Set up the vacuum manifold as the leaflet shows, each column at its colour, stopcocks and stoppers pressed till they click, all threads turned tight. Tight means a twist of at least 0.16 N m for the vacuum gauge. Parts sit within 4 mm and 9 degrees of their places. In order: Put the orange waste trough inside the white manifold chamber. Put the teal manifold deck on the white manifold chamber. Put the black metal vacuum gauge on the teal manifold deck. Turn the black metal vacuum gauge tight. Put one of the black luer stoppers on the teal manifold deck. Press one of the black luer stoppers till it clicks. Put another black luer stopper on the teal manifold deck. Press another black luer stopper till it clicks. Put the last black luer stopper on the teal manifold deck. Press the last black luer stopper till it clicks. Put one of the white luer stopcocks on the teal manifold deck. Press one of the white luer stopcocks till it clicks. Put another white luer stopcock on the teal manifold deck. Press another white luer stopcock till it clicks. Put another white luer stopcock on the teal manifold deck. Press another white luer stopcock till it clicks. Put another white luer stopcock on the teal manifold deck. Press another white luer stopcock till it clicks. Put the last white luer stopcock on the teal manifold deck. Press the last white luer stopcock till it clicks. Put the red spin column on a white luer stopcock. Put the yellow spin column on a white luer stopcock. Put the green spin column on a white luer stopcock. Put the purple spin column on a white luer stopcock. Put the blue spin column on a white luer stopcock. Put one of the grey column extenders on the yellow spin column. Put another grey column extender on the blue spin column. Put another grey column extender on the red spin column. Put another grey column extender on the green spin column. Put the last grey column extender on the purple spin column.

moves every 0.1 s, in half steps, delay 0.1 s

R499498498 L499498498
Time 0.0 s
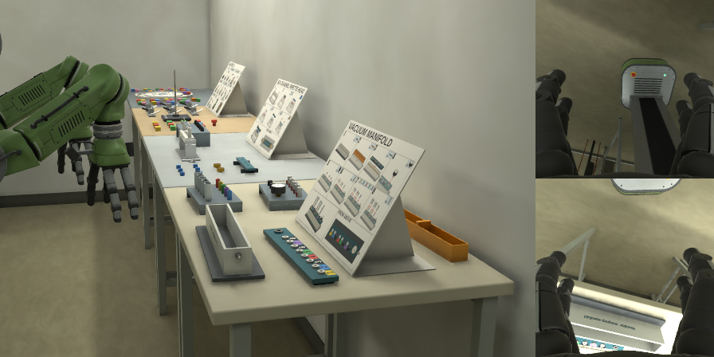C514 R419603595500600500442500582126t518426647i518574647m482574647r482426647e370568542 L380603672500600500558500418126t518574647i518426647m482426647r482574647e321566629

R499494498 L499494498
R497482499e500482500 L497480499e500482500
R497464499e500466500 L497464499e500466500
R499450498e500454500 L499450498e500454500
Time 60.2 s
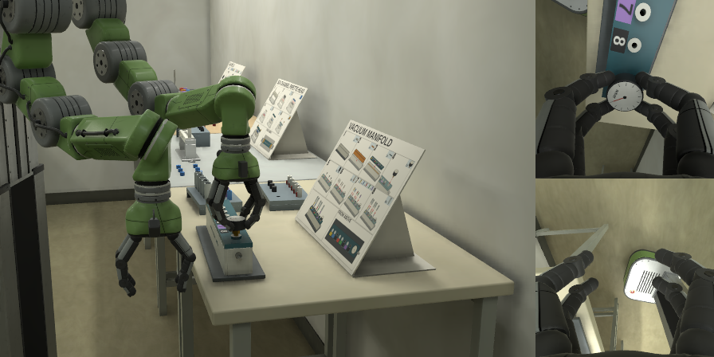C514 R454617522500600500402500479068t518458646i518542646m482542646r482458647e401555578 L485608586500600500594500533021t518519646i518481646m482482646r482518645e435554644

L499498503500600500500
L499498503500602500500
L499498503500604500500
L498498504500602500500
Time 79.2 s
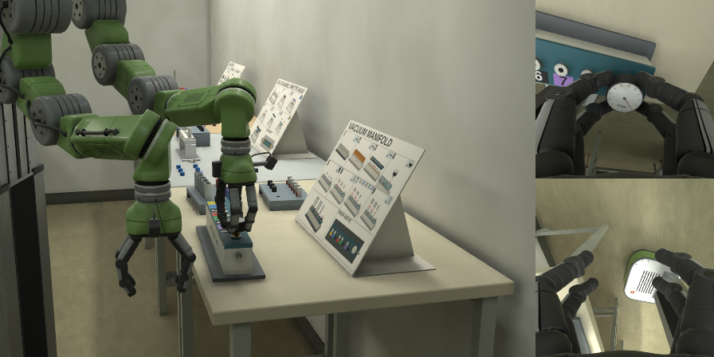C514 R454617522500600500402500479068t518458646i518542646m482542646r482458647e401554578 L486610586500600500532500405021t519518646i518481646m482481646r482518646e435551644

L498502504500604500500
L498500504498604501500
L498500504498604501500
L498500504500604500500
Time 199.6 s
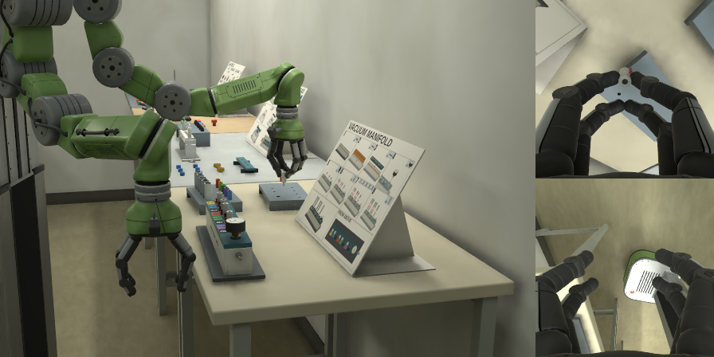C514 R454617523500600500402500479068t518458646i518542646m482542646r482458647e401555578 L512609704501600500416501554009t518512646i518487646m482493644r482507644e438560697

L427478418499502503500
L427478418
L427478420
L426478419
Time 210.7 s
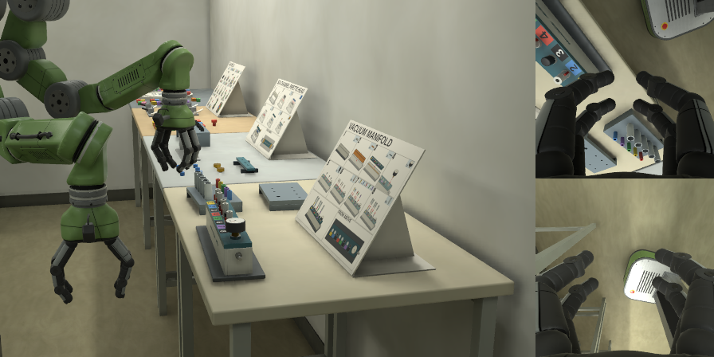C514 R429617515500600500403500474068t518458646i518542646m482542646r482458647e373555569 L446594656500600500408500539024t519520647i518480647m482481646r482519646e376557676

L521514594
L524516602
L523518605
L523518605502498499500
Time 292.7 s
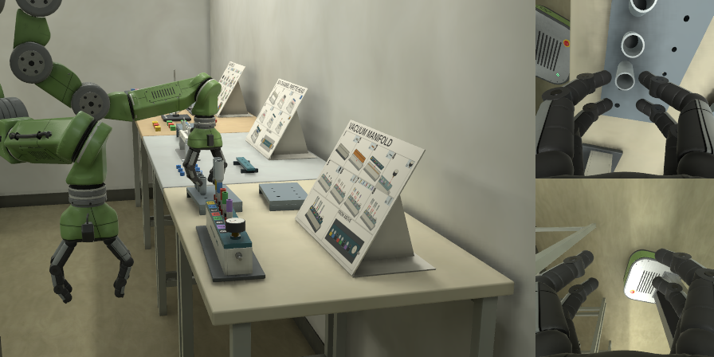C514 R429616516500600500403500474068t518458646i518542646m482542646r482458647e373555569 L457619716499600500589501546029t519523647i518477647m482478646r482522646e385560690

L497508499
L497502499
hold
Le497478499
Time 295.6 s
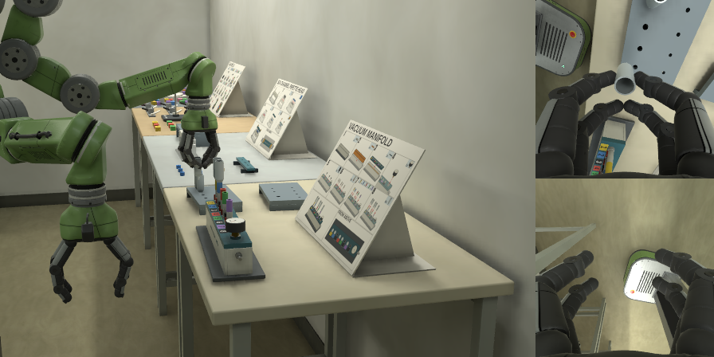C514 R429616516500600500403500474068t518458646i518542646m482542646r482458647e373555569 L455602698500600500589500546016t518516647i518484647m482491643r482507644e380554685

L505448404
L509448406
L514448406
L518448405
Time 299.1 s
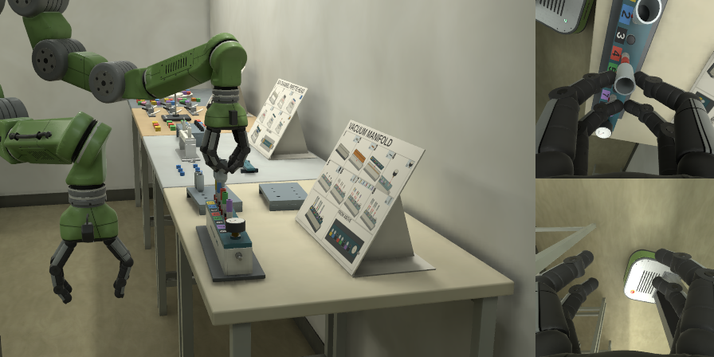C514 R429617515500600500403500474068t518458646i518542646m482542646r482458647e373555569 L478589627499600500589501546016t518516647i518484647m482491643r482507644e409544658

L497512502
L498514504
L499508503
hold
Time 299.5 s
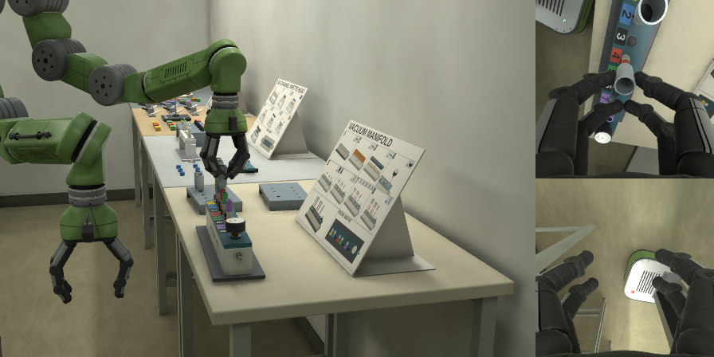C514 R429617515500600500403500474068t518458646i518542646m482542646r482458647e373555569 L478593627499600500589501546016t518516647i518484647m482491643r482507644e409546658

hold
hold
Lt500497499i500505499
Lt500501500i500501500
Li500499500m500499500r500501500
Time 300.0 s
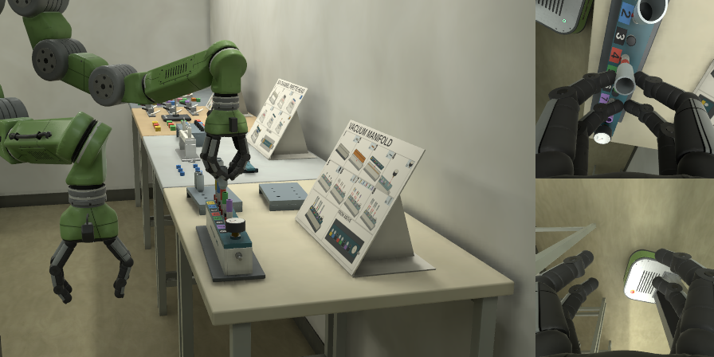C514 R429617515500600500403500474068t518458646i518542646m482542646r482458647e373555569 L478593627499600500589501546016t518516647i518484647m482491643r482507644e409546658

Lt500502500i500498500m500498500r500502500
Lt500502500i500498500m500497500r500503500
Lt500503499i500497499m500496500r500504500
Lt500504500i500496500m500492502r500511502
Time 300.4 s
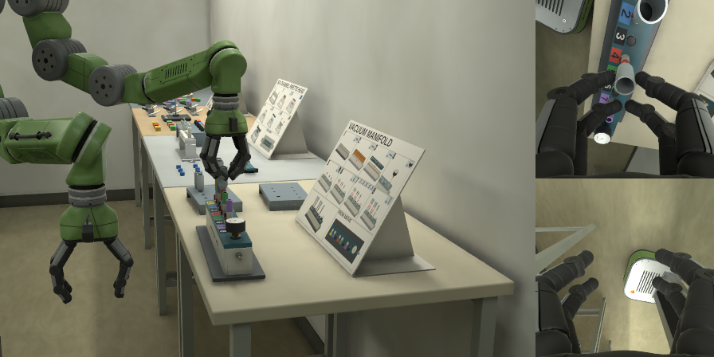C514 R429617515500600500403500474068t518458646i518542646m482542646r482458647e373555569 L478593627499600500589501546021t518519647i518481647m482489643r482509644e409546658

Lm500491502r500511502
Lm500492502r500510502
Li500499500m500494502
L497494502r500504501
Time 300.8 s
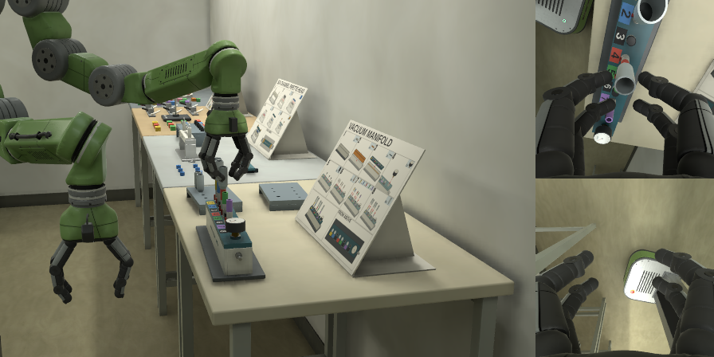C514 R429617515500600500403500474068t518458646i518542646m482542646r482458647e373555569 L478593627499600500589501546028t518522647i518478647m482481645r482519646e409546658

L497484502
L497470502
L499458503
L497452514
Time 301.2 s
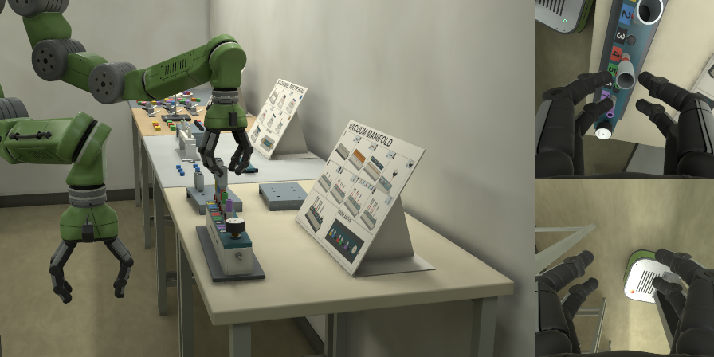C514 R429617515500600500403500474068t518458646i518542646m482542646r482458647e373555569 L478589627500600500589500546028t518522647i518478647m482478647r482522646e409544658

L491452536
L484462563
L476478589
L472492605
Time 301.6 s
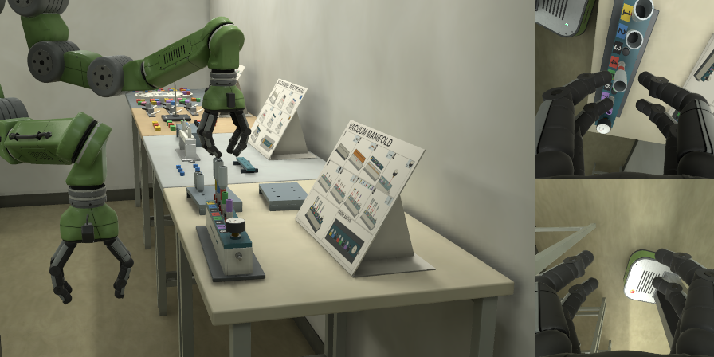C514 R429617515500600500403500474068t518458646i518542646m482542646r482458647e373555569 L476580636500600500589500546028t518522647i518478647m482478647r482522646e407541662

L472500612
L473506611
L474512609
L472522605
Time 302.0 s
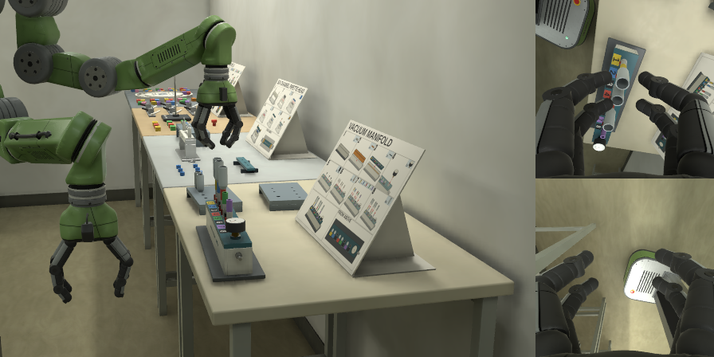C514 R429616516500600500403500474068t518458646i518542646m482542646r482458647e373555569 L470580659500600499589500546028t518522647i518478647m482478647r482522646e399542672

L474532604
L474540604
L474540604
L474540601
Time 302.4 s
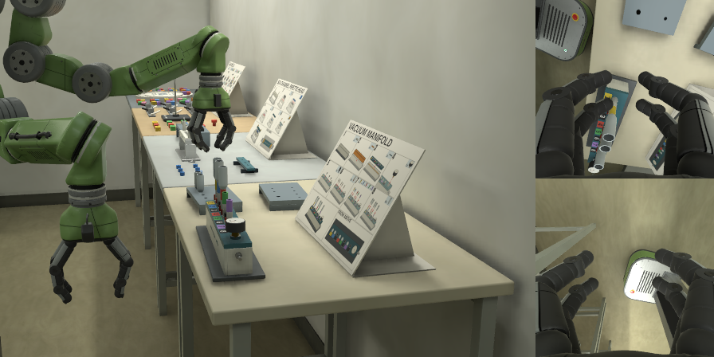C514 R429617515500600500403500474068t518458646i518542646m482542646r482458647e373555568 L464587682500600499589501546028t518522647i518478647m482478647r482522646e392546681

L474540601
L474538601
L473540600
L475540599
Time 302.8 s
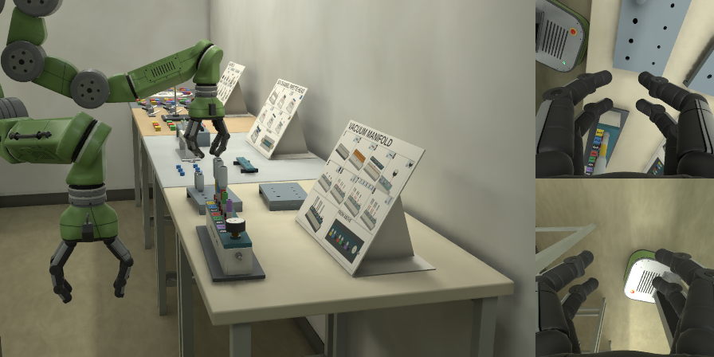C514 R429616516500600500403500474068t518458646i518542646m482542646r482458647e373555569 L459596703499600499589501546028t518522647i518478647m482478647r482522646e387551687

L476540596
L479542582
L485546558
L491540531
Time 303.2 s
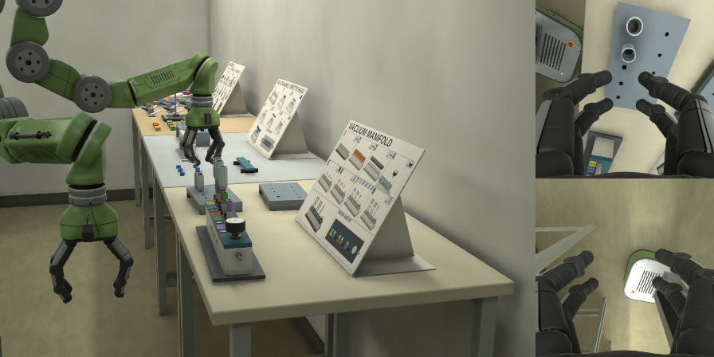C514 R429616516500600500403500474068t518458646i518542646m482542646r482458647e373555568 L454605722499600499589501546028t518522647i518478647m482478647r482522646e385554692

L494528510
L498514501
Le495480496
hold
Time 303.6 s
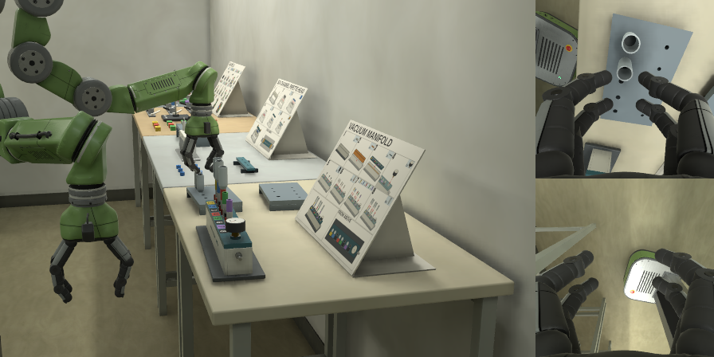C514 R429616516500600500403500474068t518458646i518542646m482542646r482458647e373555569 L454611725499600500589501546028t518522647i518478647m482478647r482522646e385557693

Le496484498
hold
hold
hold
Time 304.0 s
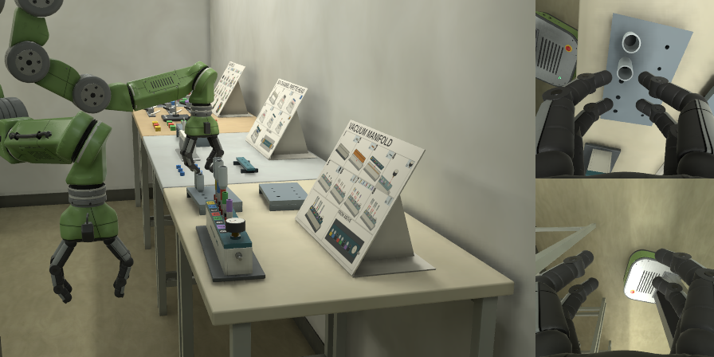C514 R429616516500600500403500474068t518458646i518542646m482542646r482458647e373555569 L454611725499600500589501546028t518522647i518478647m482478647r482522646e384555693

hold
hold
L499500498
hold
L499498498
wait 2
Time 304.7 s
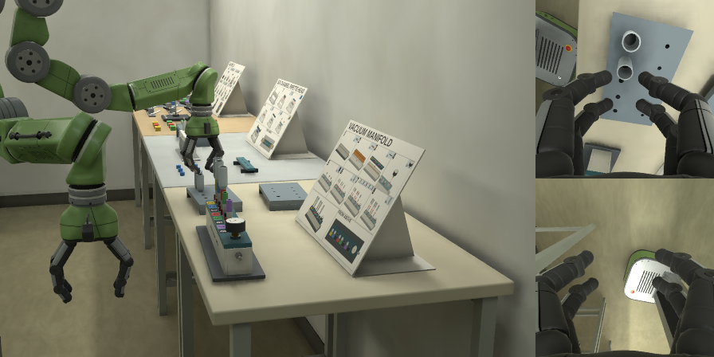C514 R429616516500600500403500474068t518458646i518542646m482542646r482458647e373555569 L454611724499600500589501546028t518522647i518478647m482478647r482522646e384555693

L498514501
L498530501
L497536499
L497532499
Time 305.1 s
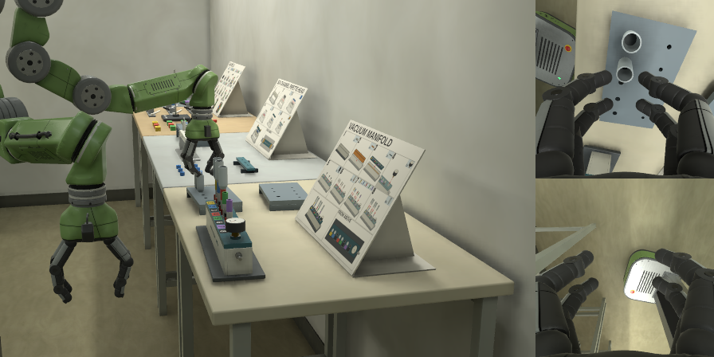C514 R429616516500600500403500474068t518458646i518542646m482542646r482458647e373555569 L454614724499600500589501546028t518522647i518478647m482478647r482522646e384556693

L498524501
L498518501
hold
hold
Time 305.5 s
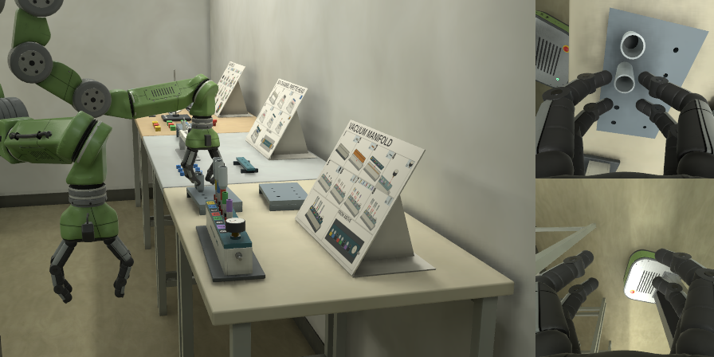C514 R429616516500600500403500474068t518458646i518542646m482542646r482458647e373555569 L454620724499600500589501546028t518522647i518478647m482478647r482522646e384558693

hold
hold
Lt500497500i500503500m500503500r500498500
Lt500495500i500505500m500505500r500496500
Lt500495500i500505500m500505500
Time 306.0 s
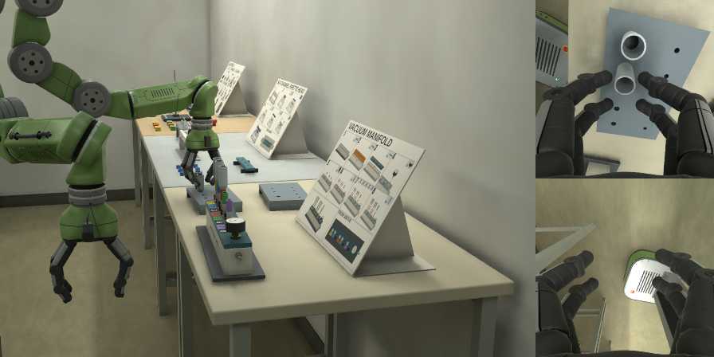C514 R429616516500600500403500474068t518458646i518542646m482542646r482458647e373555569 L454620724499600500589501546026t518521647i518479647m482479647r482522646e384558693

Lt500495500i500505500m500505500r500496500
Lt500495500i500505500m500505500r500496500
Lt500499500i500501500r500496500
Lt500498499i500503499m500502499r500499500
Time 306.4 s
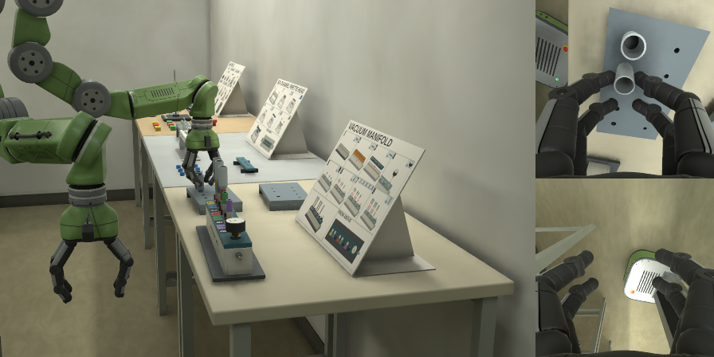C514 R429616516500600500403500474068t518458646i518542646m482542646r482458647e373555569 L454620724499600500589501546018t518516647i518482647m482485647r482517646e384558693

Lt500495498i500508497m500505498r500495499
Lt500492497i500512496m500508497r500493497
L498494501i500511496m500507497
L498486501t500492497i500511496m500505498r500495498
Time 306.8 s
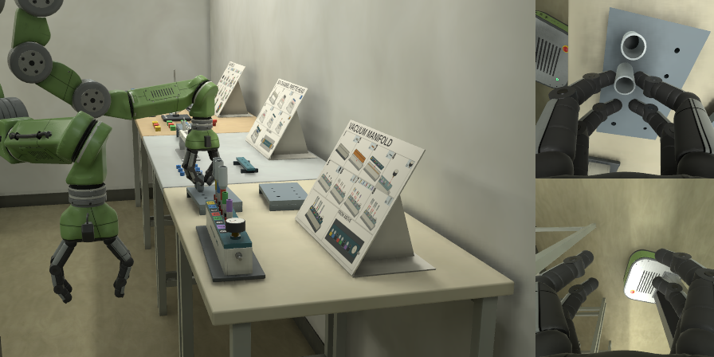C514 R429616516500600500403500474068t518458646i518542646m482542646r482458647e373555569 L454620724499600500589501546016t518516647i518484647m482491645r482511645e384558693

L498476501
L499466498
L507456484
L518448468
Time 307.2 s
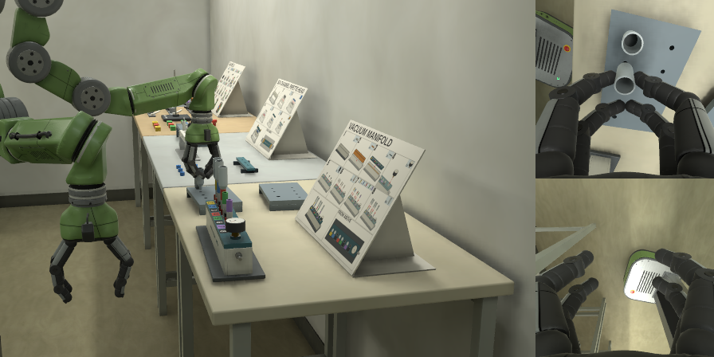C514 R429616516500600500403500474068t518458646i518542646m482542646r482458647e373555569 L454614724500600500589500546016t518516647i518484647m482494643r482509644e384557692

L532450444
L542456426
L545458415
L544456411
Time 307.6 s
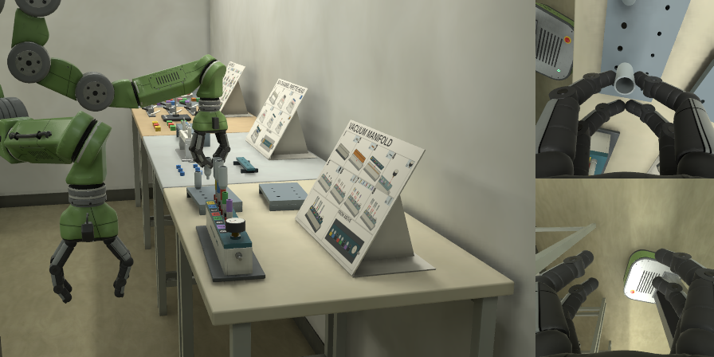C514 R429616516500600500403500474068t518458646i518542646m482542646r482458647e373555569 L462604711499600500589500546016t518516647i518484647m482494643r482509644e388553690

L540458411
L537458410
L533458408
L530456405
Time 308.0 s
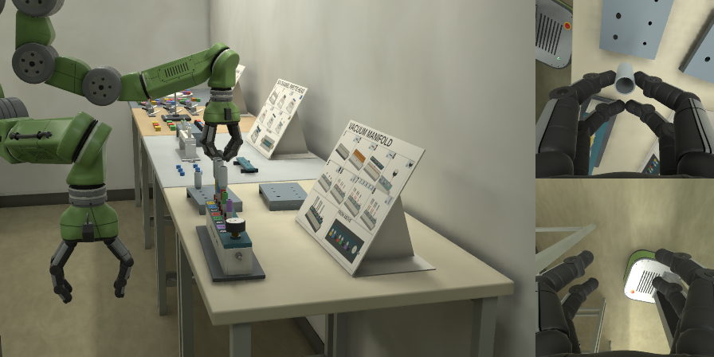C514 R429617516500600500403500474068t518458646i518542646m482542646r482458647e373555569 L471595691499600500589500546016t518516647i518484647m482494643r482509644e395549685

L525456406
L523456405
L518456405
L515458405
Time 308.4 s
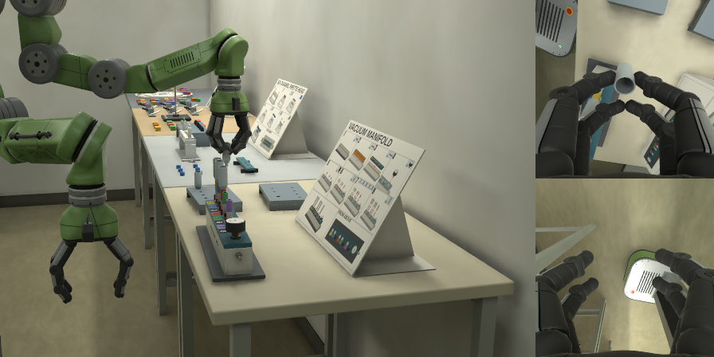C514 R429617515500600500403500474068t518458646i518542646m482542646r482458647e373555569 L477586670499600500589500546016t518516647i518484647m482494643r482509644e402544678

L513458404
L508458404
L504458402
L502462401
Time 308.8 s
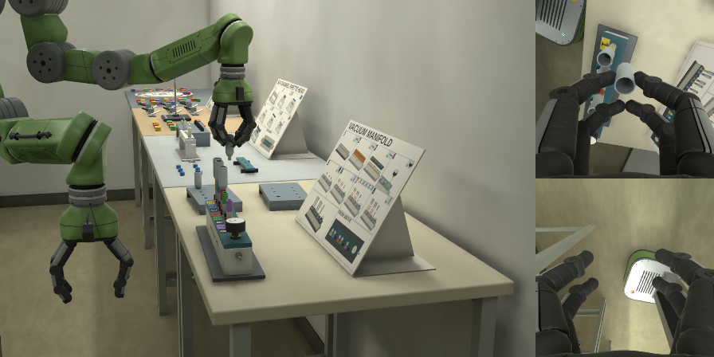C514 R429617515500600500403500474068t518458646i518542646m482542646r482458647e373555569 L480577649499600500589500546016t518516647i518484647m482494643r482509644e408537669

L499466401
L495474403
L494506415e509490457
L492540432
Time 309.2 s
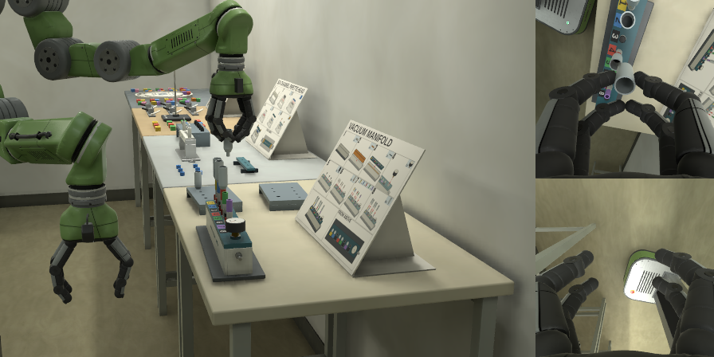C514 R429617515500600500403500474068t518458646i518542646m482542646r482458647e373555569 L481572627499600500589500546016t518516647i518484647m482494643r482509644e413531658

L492556458
L495554480
L497540495
L496520500
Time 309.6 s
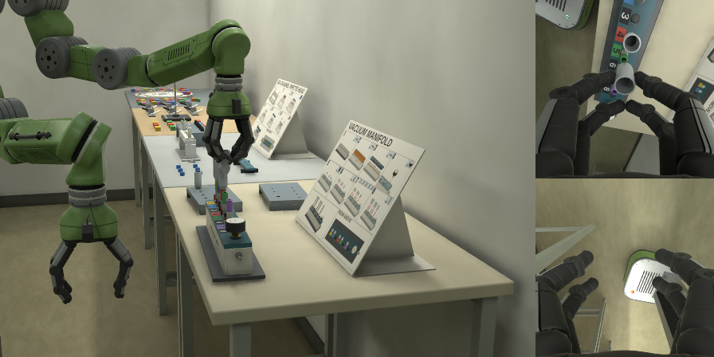C514 R429617515500600500403500474068t518458646i518542646m482542646r482458647e372555569 L480583618499600500589501546016t518516647i518484647m482494643r482509644e413535653

L497508502
L497504502
hold
L498500504
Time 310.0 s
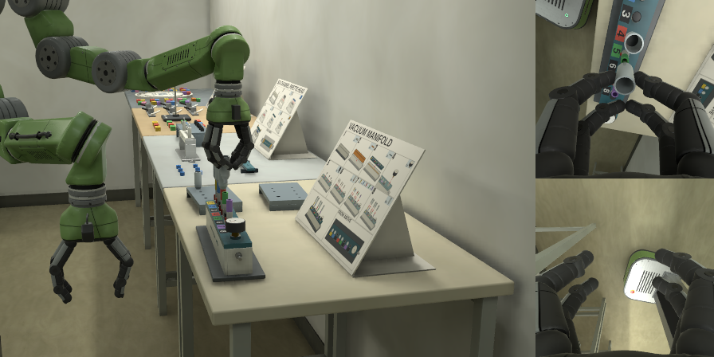C514 R429617515500600500403500474068t518458646i518542646m482542646r482458647e373555569 L480585618499600500589501546016t518516647i518484647m482494643r482509644e413537653

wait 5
L498498504
hold
hold
hold
L497508502
L494520501
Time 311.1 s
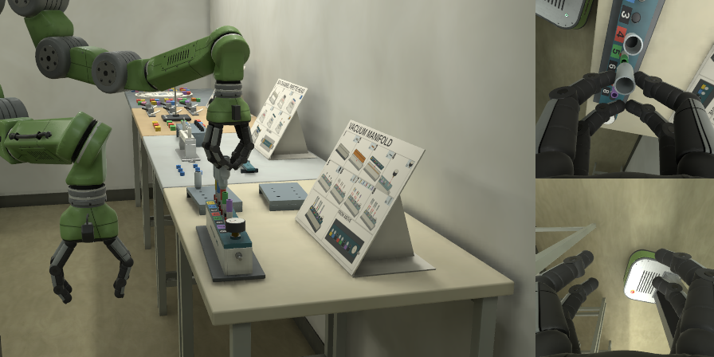C514 R429617515500600500403500474068t518458646i518542646m482542646r482458647e373555569 L480585619499600500589501546016t518516647i518484647m482494643r482509644e413538654

L494522501
L497516502
L499512503
L499512503
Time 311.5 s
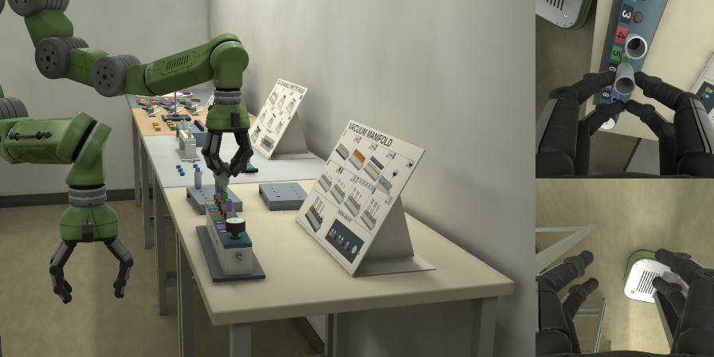C514 R429617515500600500403500474068t518458646i518542646m482542646r482458647e373555569 L479589619499600500589501546016t518516647i518484647m482494643r482509644e412540654

L498512501
L497514502
hold
hold
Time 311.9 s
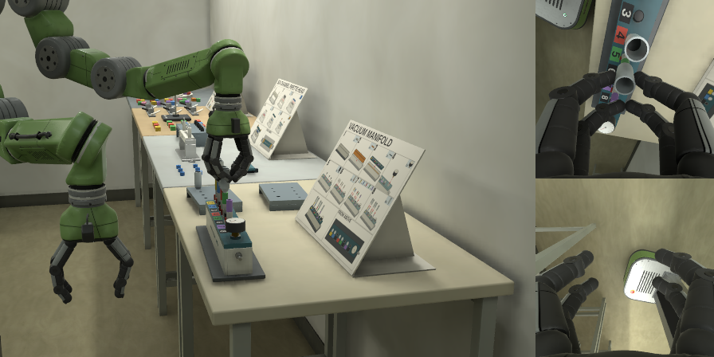C514 R429617515500600500403500474068t518458646i518542646m482542646r482458647e373555569 L479592619499600500589501546016t518516647i518484647m482494643r482509644e412541654

hold
Lt500494498i500508497
Lt500498499i500503499
Lt500501500i500499500m500499500r500501500
Lt500502500i500499500m500498500r500502500
Lt500502500i500498500m500497500r500503500
Lt500502500i500498500m500497500r500503500
